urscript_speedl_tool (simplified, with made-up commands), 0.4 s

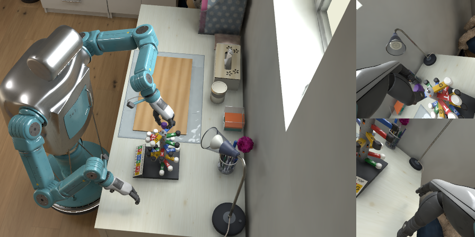R -171 1511 652, 0 100 0, 94 0 -34, 96, tips 15 -12 123, 21 106 124, 4 106 125. L -13 1303 872, 0 100 0, -88 0 47, 10, tips 16 -29 124, 16 -64 125, 6 -45 63. Base. Camera 1630, 3 82 57, 100 -3 0

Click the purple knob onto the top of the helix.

right: speedl(in_tool([0.000, 0.000, 0.000, 0.00, 0.00, 0.00]), a=5)
right: rq_move(0)
right: set_thumb([0.000, 0.000, 0.000])
right: set_index([0.000, 0.000, 0.000])
right: set_middle([0.000, 0.000, 0.000])
left: speedl(in_tool([0.019, 0.003, 0.035, 0.00, 0.00, 0.00]), a=5)
left: rq_move(255)
left: set_thumb([0.000, 0.000, 0.000])
left: set_index([0.000, 0.000, 0.000])
left: set_middle([0.000, 0.000, 0.000])
set_base([0.000, 0.000, 0.000])
